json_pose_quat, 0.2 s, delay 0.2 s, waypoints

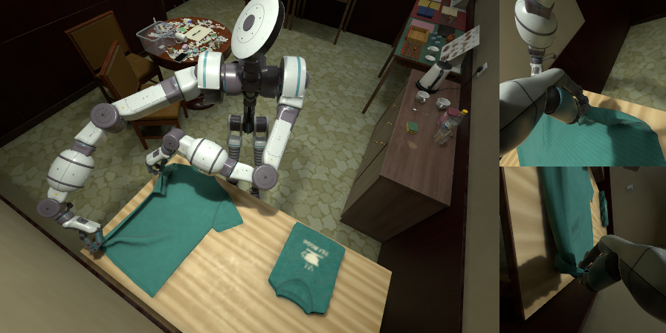R 733 -695 884, 66 7 -75, -11 99 -1, 0, tips 21 55 151, 33 69 155, 5 63 153. L 343 -452 977, 1 0 -100, -35 94 0, 0, tips 20 -60 149, 34 -60 152, 6 -70 154. Base. Camera 1006 -14 2012, -56 2 -83, -3 100 5
{"right": {"position": [0.733, -0.695, 0.884], "rotation": [0.353, -0.051, 0.934, 0.016], "gripper": 0.000, "thumb": [0.021, 0.055, 0.151], "index": [0.033, 0.069, 0.155], "middle": [0.005, 0.063, 0.153]}, "left": {"position": [0.343, -0.452, 0.977], "rotation": [0.003, -0.176, 0.984, -0.001], "gripper": 0.000, "thumb": [0.020, -0.060, 0.149], "index": [0.034, -0.060, 0.152], "middle": [0.006, -0.070, 0.154]}, "base": [0.000, 0.000, 0.000]}

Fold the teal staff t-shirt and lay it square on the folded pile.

{"right": {"rotation": [0.353, -0.052, 0.934, 0.017], "thumb": [0.026, 0.085, 0.135], "index": [0.029, 0.043, 0.142], "middle": [0.006, 0.055, 0.148]}, "left": {"position": [0.345, -0.449, 0.977], "rotation": [0.003, -0.171, 0.985, 0.000], "thumb": [0.026, -0.086, 0.135], "index": [0.029, -0.045, 0.144], "middle": [0.006, -0.057, 0.148]}}
